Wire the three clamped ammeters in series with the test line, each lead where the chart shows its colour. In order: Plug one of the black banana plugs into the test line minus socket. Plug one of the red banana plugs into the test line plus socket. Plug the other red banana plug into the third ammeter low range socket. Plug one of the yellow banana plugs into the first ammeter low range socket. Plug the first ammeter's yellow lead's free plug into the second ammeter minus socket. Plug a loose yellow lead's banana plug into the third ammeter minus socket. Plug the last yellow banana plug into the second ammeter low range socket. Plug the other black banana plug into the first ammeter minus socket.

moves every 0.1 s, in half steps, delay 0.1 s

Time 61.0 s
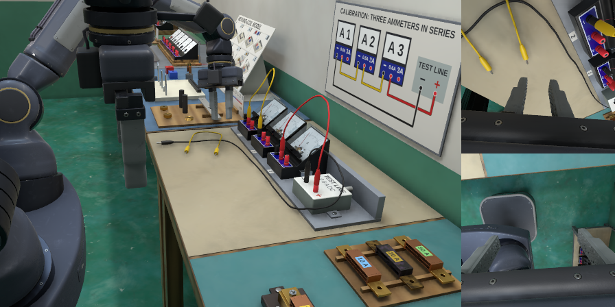C524 R474554362500600500528500404110e401497335 L497598522504592460593482467030e435513506

L487538494463476530500
L491538496473482521500
L495530498484488512500
L498518499493494506500
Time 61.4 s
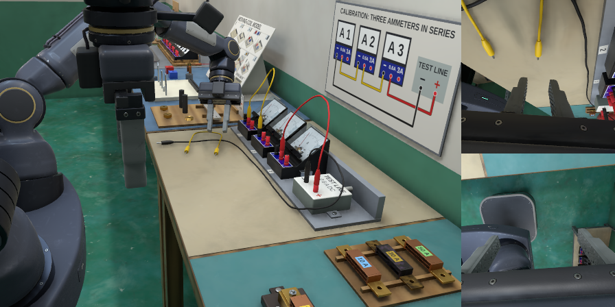C524 R474554362500600500528500404110e401497335 L495606521495577436599498489030e443527514

L498508499
hold
L498500499
hold
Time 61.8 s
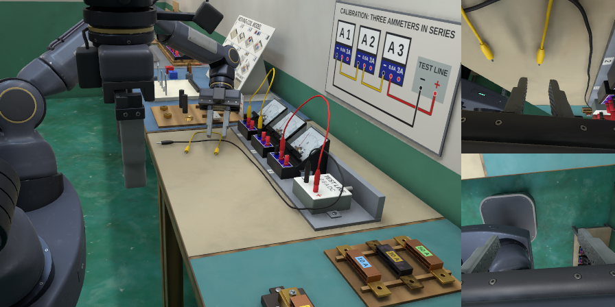C524 R474554362500600500528500404110e401497335 L495609521494574433600500492030e444530515

L498500499500500500491
L500508500
L500518500
L500526500
L500530500
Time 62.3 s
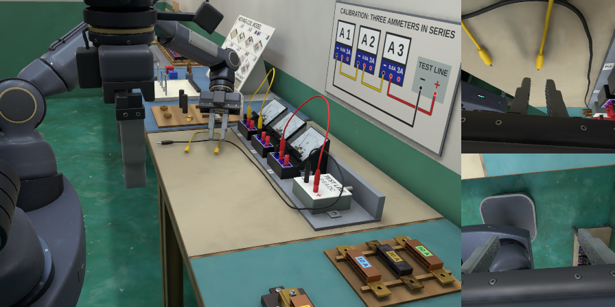C524 R474554362500600500528500404110e401497335 L495612521494574433600500492021e445531516

L500530500
L498526499
L499520497
L499510497
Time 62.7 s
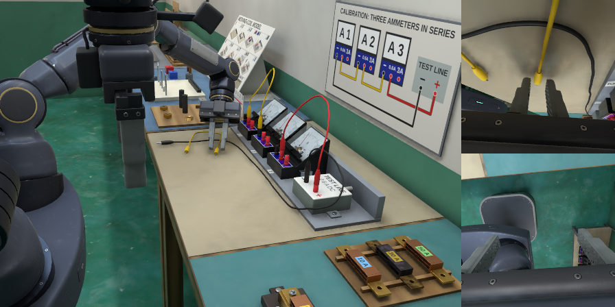C524 R474554362500600500528500404110e401497335 L495619521494574433600500492021e446535517

L498502499
hold
L498498499500500500479
hold
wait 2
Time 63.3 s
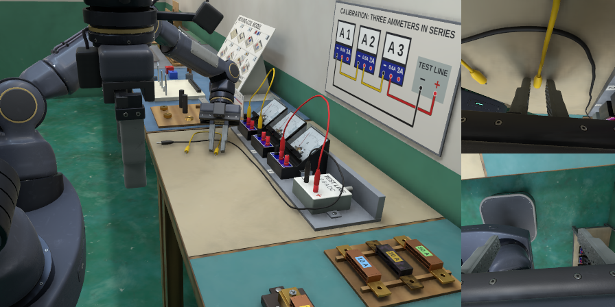C524 R474554362500600500528500404110e401497335 L495619521494574433600500492021e447536517

hold
hold
L498500499
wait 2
L501490498
L503478497501500498500
